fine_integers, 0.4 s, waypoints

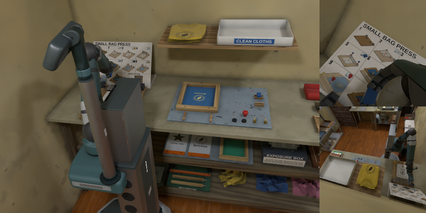R 239 -608 131, 24 -34 -91, 3 -93 36, 30, tips 15 24 124, 21 69 125, 5 70 125. Base. Camera -515 922 1004, 23 -79 -57, -97 -22 -7
23891,-60825,13068,27589,1062,3298,3039,1526,2411,12369,2132,6922,12495,479,6977,12519,0,0,0

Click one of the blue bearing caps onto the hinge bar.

23850,-60820,13092,27586,1058,3309,1569,1658,4593,11703,2041,5537,12104,493,6144,12223,4466,1,6
